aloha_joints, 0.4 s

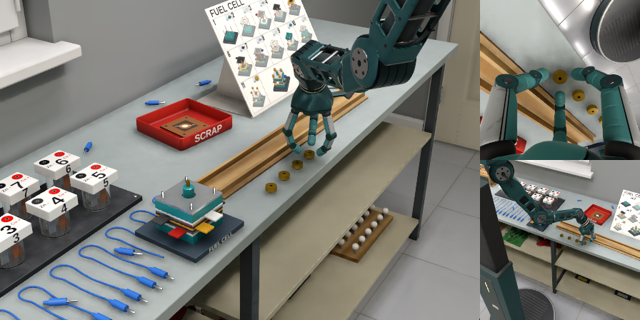R joints 31 22 57 -29 -49 -131, 459 -272 33, 0 0 -100, -41 91 1, 41, tips 0 -29 153, 25 14 153, -25 14 152. Torso joints 818. Base. Camera -245 933 744, 53 -70 -48, -80 -60 0
[0.536, 0.378, 0.999, -0.513, -0.850, -2.290, 0.28, 0.000, -0.029, 0.153, 0.025, 0.014, 0.153, -0.025, 0.014, 0.152, 0.818, 0.000, 0.000, 0.000]

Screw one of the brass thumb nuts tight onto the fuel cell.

[0.533, 0.398, 0.909, -0.549, -0.790, -2.238, 0.28, 0.000, -0.029, 0.153, 0.025, 0.015, 0.153, -0.025, 0.015, 0.153, 0.818, 0.000, 0.000, 0.000]
